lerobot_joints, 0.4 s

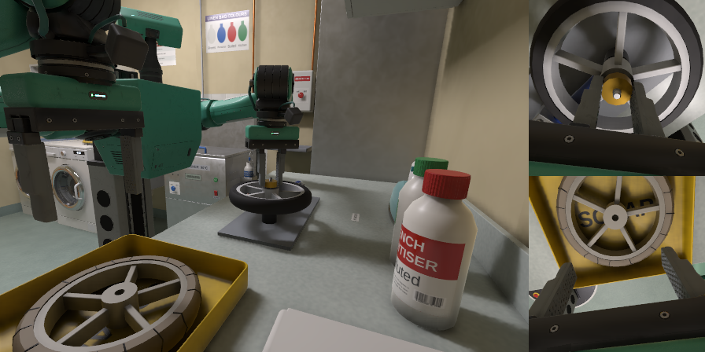R joints 106 88 -88 107 96 -107 24, 445 -551 159, 1 0 -100, -7 -100 0, 89. L joints 99 -12 -90 66 -82 92 -160, 552 -216 110, 0 0 -100, -85 -53 0, 29. Torso joints 586. Base. Camera 710 -753 248, -30 93 -22, 95 31 2
{"right_j1.pos": 106.2, "right_j2.pos": 88.0, "right_j3.pos": -87.6, "right_j4.pos": 107.0, "right_j5.pos": 95.9, "right_j6.pos": -107.1, "right_j7.pos": 24.1, "right_grip.pos": 81, "left_j1.pos": 98.7, "left_j2.pos": -12.3, "left_j3.pos": -89.7, "left_j4.pos": 65.7, "left_j5.pos": -81.7, "left_j6.pos": 91.6, "left_j7.pos": -160.1, "left_grip.pos": 26, "t1.pos": 585.9, "forward.pos": 0.0, "left.pos": 0.0, "turn_left.pos": 0.0}

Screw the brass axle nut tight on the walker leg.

{"right_j1.pos": 106.2, "right_j2.pos": 88.0, "right_j3.pos": -87.6, "right_j4.pos": 107.0, "right_j5.pos": 95.9, "right_j6.pos": -107.1, "right_j7.pos": 24.1, "right_grip.pos": 81, "left_j1.pos": 99.0, "left_j2.pos": -12.5, "left_j3.pos": -90.0, "left_j4.pos": 65.4, "left_j5.pos": -81.8, "left_j6.pos": 91.8, "left_j7.pos": -157.7, "left_grip.pos": 37, "t1.pos": 585.9, "forward.pos": 0.0, "left.pos": 0.0, "turn_left.pos": 0.0}
